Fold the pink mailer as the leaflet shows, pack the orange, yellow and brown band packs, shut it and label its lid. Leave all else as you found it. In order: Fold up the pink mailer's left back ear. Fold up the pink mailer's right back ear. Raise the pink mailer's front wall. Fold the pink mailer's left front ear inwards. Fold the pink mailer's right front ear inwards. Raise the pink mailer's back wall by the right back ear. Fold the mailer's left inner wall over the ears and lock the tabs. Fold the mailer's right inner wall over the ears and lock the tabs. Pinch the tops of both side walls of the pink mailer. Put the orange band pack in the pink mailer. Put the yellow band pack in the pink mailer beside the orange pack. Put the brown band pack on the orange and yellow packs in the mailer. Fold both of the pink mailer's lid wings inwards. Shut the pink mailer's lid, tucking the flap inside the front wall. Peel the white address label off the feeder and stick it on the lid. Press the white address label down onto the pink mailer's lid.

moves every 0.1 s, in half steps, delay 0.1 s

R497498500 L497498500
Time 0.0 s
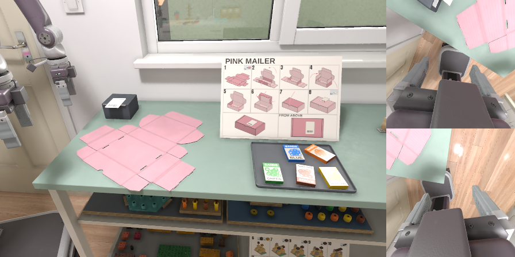C531 R387583386501600500525500403094e358462382 L378597469499600500525500403094e349476469

B500498502
B499492508
B498483517
B497473526
L501498494 B496465534
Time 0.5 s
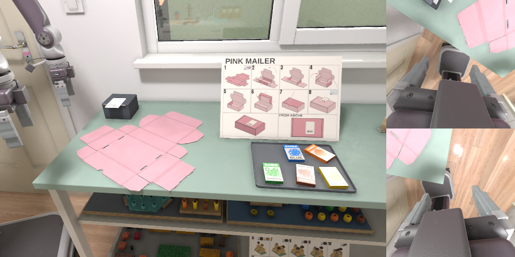C531 R389583385501600500528500404094e359462380 L377597467499600500528500404094e348476467

R501500494 L501498494 B495458542
B495451549
B495445554
B495440559
B495436563
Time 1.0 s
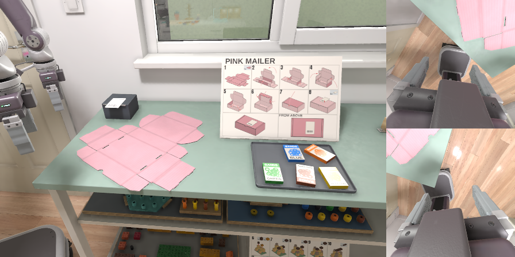C531 R398583378501600500544500410094e369462369 L372597457499600500544500410094e344476452

B495432567
B495430569
B495429570
B495429570
B495431569
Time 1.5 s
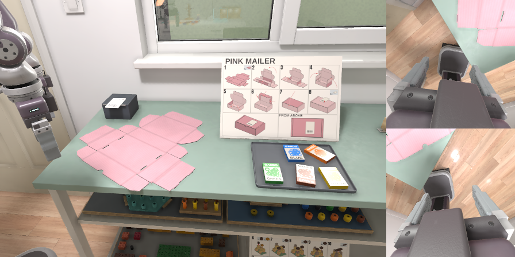C531 R414583370501600501565500424094e388462355 L369597440499600499565500424094e342476430

B495433566
B495437562
B495441558
B495447553
B495453547
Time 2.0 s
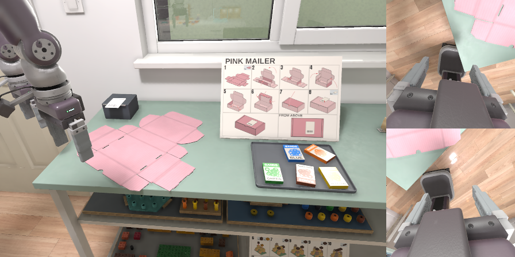C531 R430583367500600501581500442094e408462346 L370597425499600499581500442094e346476408

B496460539
B497468532
B497476524
B498485515
B499493506
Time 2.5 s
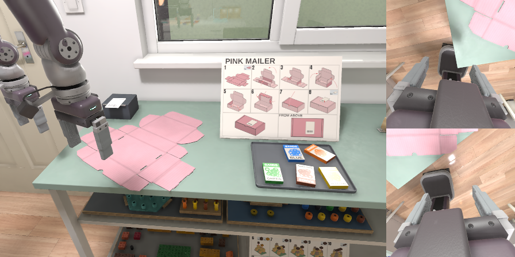C531 R438583368500600501588500452094e420462344 L371597417499600499588500452094e351476397

B504493501
B511484500
B519471500
B526461500
B531454500
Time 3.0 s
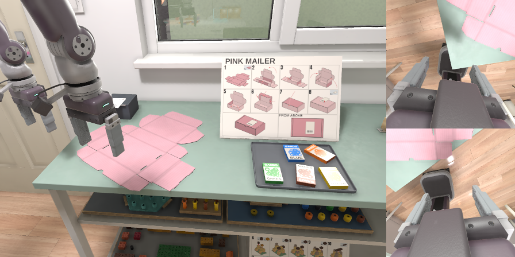C531 R447582369501600501588499453094e429462344 L380597418500600499588500453094e359476396

B533450500
B532451500
B528456500
B523464500
B516475500
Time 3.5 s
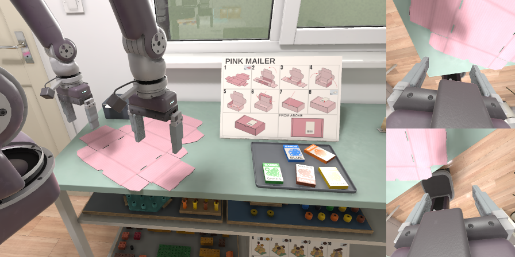C531 R479583371500600501588500453094e459462347 L412598421499600499588501453094e389476399

B508488500
hold
hold
hold
hold
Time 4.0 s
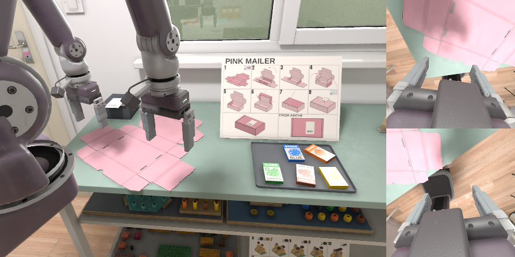C531 R483583372501600501588500453094e467462347 L416597421500600499588500453094e396476400

hold
hold
hold
hold
R485514523502504499489 L487502526502504499487
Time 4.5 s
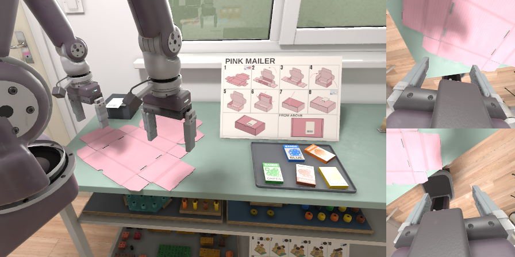C531 R484583372500600501588500453094e467462347 L417597421499600499588500453094e397476400

R475530549502506499477 L479504556502508499473
R468536562502508499500 L475508570503508497500
R467534561502508499489 L475510570503508497493
R466534556502508499500 L472510567504510499500
R466534556503508500500 L472512564504510499500
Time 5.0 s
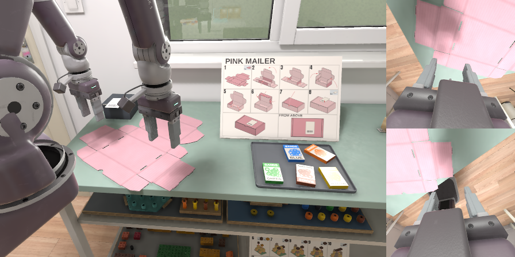C531 R477591385501600501585499447060e465468358 L412600436501600500585499447060e392480407

R467536558504506499500 L474516566504510499500
R468536559503506497500 L475518567504508499500
R468536559503508497500 L475522567506508498500
R468534559503508500500 L477522563506508498500
R467534558503508500500 L485514538504506499500
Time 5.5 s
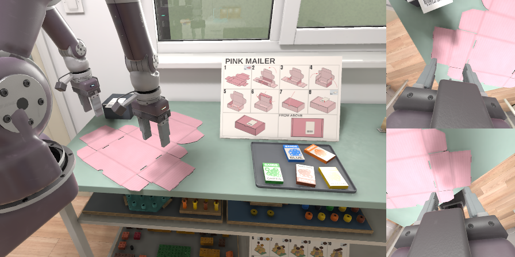C531 R469601401503600503581499442060e460479370 L405605454503600503580499440060e387487417

R471532552504508499500 L496504514
R483520532
R493506511
L499498496500500500500
hold
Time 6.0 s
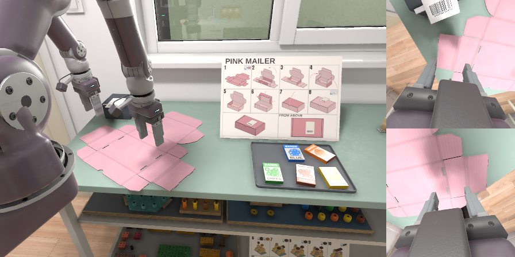C531 R463606410503600504579500438060e456486377 L404607458503600504579500438060e386490419

R500498500500500500500 L499498498
hold
hold
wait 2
R502498496 L500496497
R501498494
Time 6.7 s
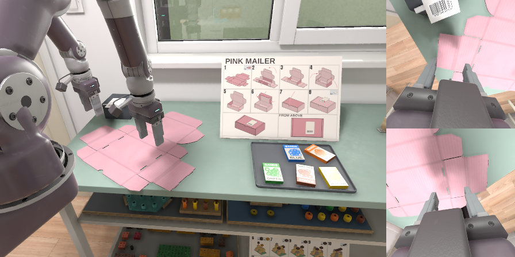C531 R464606411503600504579500438060e456486377 L404607458504600504579500438060e385490419

hold
L500498497
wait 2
R509522536501500502486 L522524521500500500486
R517546571503500503470 L544550544500500500470
R522560583501500504500 L552562553498500501500
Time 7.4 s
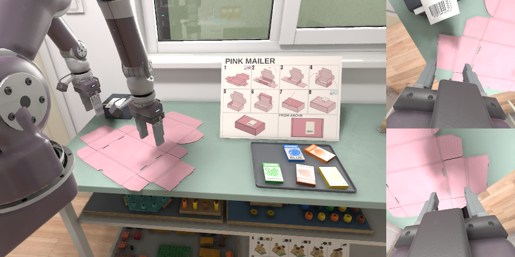C531 R464608413503600505579500438052e456489379 L405608459504600504579500438052e387493421

R522558580502500506484 L550560552498500501484
R518550566504500505500 L541554541
R513542551504500505486 L531546532502500499486
R509536534504500505500 L522538521
R505532519 L513534513
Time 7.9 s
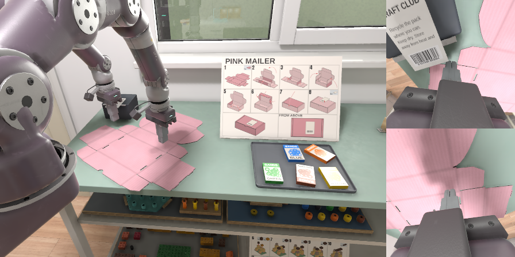C531 R469622433498600505579504438000e460510387 L417624471502600502579500439000e393516426

R502526509504498502500 L507528505
R500520500 L501522502
R500514497 L500516497
R500512497 L499512496
R500510497 L500506497
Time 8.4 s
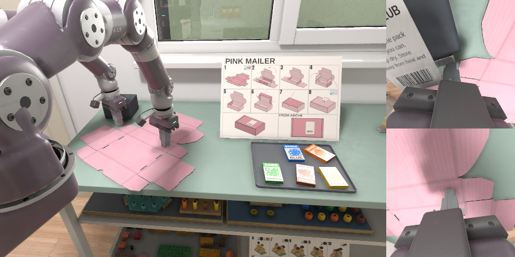C531 R470629435497600507579507439000e461518388 L419631473503600503579499439000e394525427

R500510497 L499506498
L499506498498500501500
hold
hold
R502514499 L505504493
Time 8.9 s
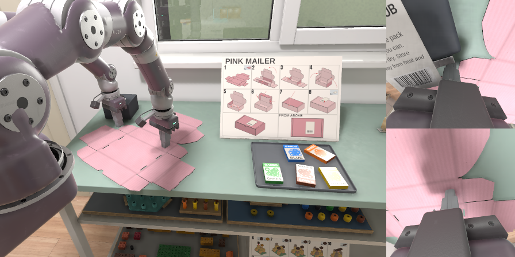C531 R470630435496600507579507439000e462519388 L419632473502600503579500439000e394526427

R502516499 L511500488
L513500487
L512498490
L511498494
L509498495
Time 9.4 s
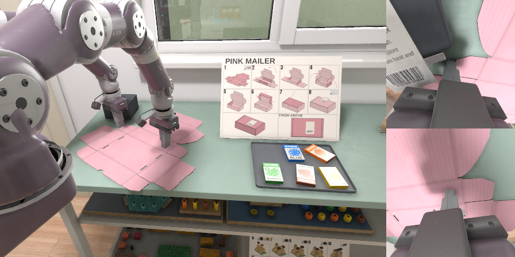C531 R470630435496600506579507439000e462519388 L421632471502600503579500438000e395525426

L508492494
L508484494
L509478492497500497500
L511476491494500492500
L512474490490500488500
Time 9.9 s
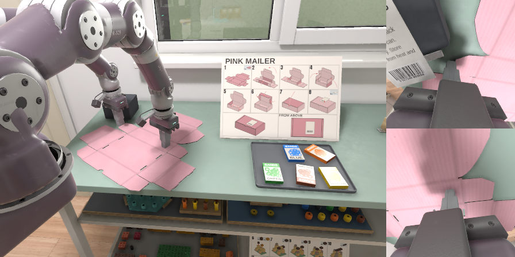C531 R470630435497600506579507439000e462519388 L421629471502600503579500438000e396523426

L515472487487500485500
L519474485485500481500
L523476481482500478500
L529480476482500478500
L534484472485500481500
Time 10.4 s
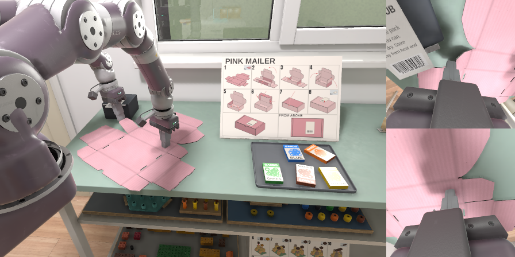C531 R470630435497600506579507439000e462519388 L424621469516598492577482439000e392518428

L535488474491500486500
L537496472
L540506470500500500500
L542514469504500505500
L538524471506498508500
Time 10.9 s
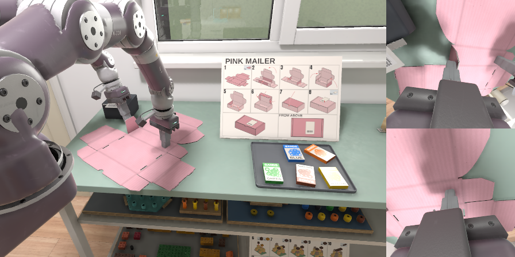C531 R470630435496600506579507439000e462519388 L434620461525596485575471441000e395517426

L532530476506498508500
L524530483505500506500
R502514499 L515528490504500505500
R506498495 L508524494
R514482489 L503520497
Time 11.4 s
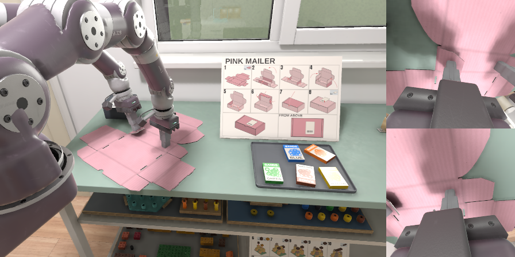C531 R470630435496600506579507439000e462519388 L441627456519598490577479440000e402521422

R527480476500502497500 L497518500
R542484463499500496500 L494516499
R563494448496500495500 L493518501
R577500439495500494500
R569502446495500494500
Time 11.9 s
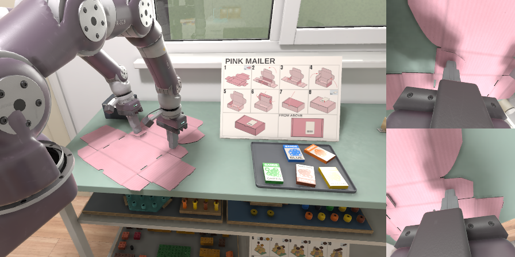C531 R480627428499600506579505439000e468513385 L442630456519598490577479440000e402524422

R551504458495500494500
R529510479
R509516492
R498516501
R497512503
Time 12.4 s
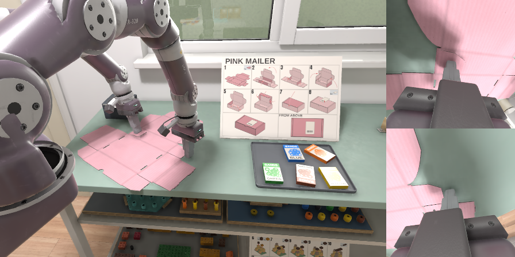C531 R492629419502600503579500439000e475513382 L442630456519598490577478440000e402524422

R497506503
hold
hold
R492502506
R488502510
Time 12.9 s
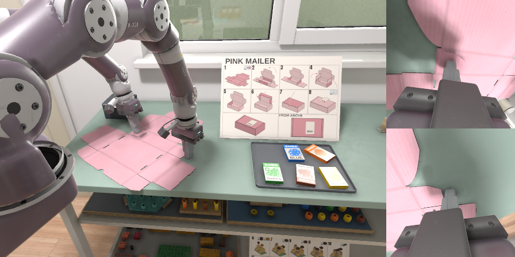C531 R491630419502600503579500439000e475515382 L442630456519598490577478441000e402524422

R486502511
R486502509
R488502507
R489500506
R489494506
